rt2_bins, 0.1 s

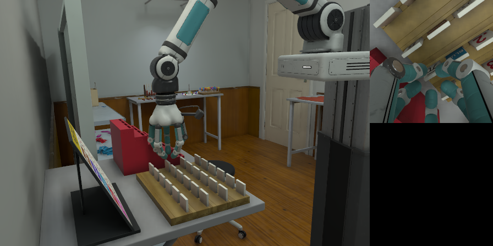R 604 167 59, 0 0 -100, 93 37 0, 28, tips 0 -23 147, 21 -7 147, 13 18 147, -13 18 147, -21 -7 147. Camera 596 968 324, -5 -98 -22, -100 6 -3

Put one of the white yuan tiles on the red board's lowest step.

0 128 128 126 128 128 128 209 128 128 128 128 128 128 128 128 128 128 128 128 128 128 128
